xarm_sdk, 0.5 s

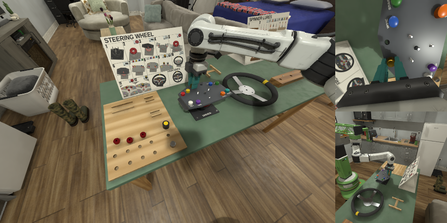R 876 -120 101, -5 0 -100, -100 0 5, 22. Base. Camera 512 166 445, 58 -24 -78, -39 -92 0
arm.set_servo_cartesian([876.3, -119.6, 100.9, 176.9, 0.1, -90.2])
arm.set_gripper_position(196)
base.move(0.0, 0.0, 0.0)

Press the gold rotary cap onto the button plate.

arm.set_servo_cartesian([876.2, -119.7, 96.3, 175.8, 0.1, -90.2])
arm.set_gripper_position(112)
base.move(-0.1, 0.0, 0.0)
